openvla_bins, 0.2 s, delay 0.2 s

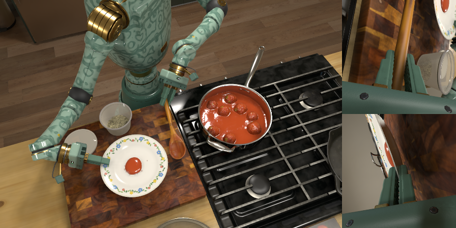R -223 165 1012, 95 24 20, -29 49 82, 3. L -23 -42 1139, -35 93 12, -74 -19 -65, 16. Camera 1032, -1 -54 -84

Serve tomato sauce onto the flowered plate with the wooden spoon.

126 129 129 128 128 130 0 128 134 136 128 128 128 0
